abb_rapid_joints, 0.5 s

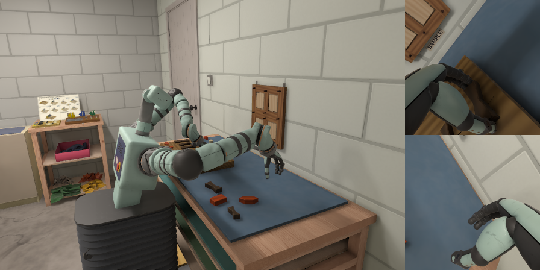R joints 114 116 -89 104 127 -71 17, 496 -458 149, 0 -4 -100, 97 26 -1, 50, tips 13 8 104, 17 70 106, 4 71 105. L joints 143 42 -107 128 95 -75 136, 433 -6 61, 0 0 -100, -99 11 0, 63, tips 12 -2 105, 18 -77 105, 3 -78 105. Torso joints 139. Base. Camera -120 -1194 568, 39 88 -27, 91 -41 -3
T_ROB_R: MoveAbsJ [113.8,115.8,-88.5,104.3,126.8,-71.1,16.9], vmax, fine, tool0;
T_ROB_R: g_MoveTo 50.5;
T_ROB_R: Set_thumb [12.7,7.8,104.3];
T_ROB_R: Set_index [17.3,70.5,105.7];
T_ROB_R: Set_middle [3.5,71.2,105.2];
T_ROB_L: MoveAbsJ [142.5,41.8,-106.5,127.9,94.5,-75.4,136.3], vmax, fine, tool0;
T_ROB_L: g_MoveTo 62.5;
T_ROB_L: Set_thumb [12.5,-2.2,104.7];
T_ROB_L: Set_index [17.9,-77.0,105.4];
T_ROB_L: Set_middle [3.4,-77.7,105.4];
Set_torso [139.2];
Set_base [0.0,0.0,0.0];

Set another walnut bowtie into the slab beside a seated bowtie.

T_ROB_R: MoveAbsJ [113.9,115.9,-88.5,104.4,126.8,-71.2,17.0], vmax, fine, tool0;
T_ROB_R: g_MoveTo 50.3;
T_ROB_R: Set_thumb [12.8,7.8,104.4];
T_ROB_R: Set_index [17.6,70.9,105.7];
T_ROB_L: MoveAbsJ [143.8,43.0,-105.9,127.9,96.1,-75.5,135.0], vmax, fine, tool0;
T_ROB_L: g_MoveTo 67.4;
T_ROB_L: Set_thumb [12.5,0.7,104.4];
T_ROB_L: Set_index [17.9,-78.2,105.2];
T_ROB_L: Set_middle [3.4,-78.4,105.4];
Set_base [0.1,-0.1,0.0];
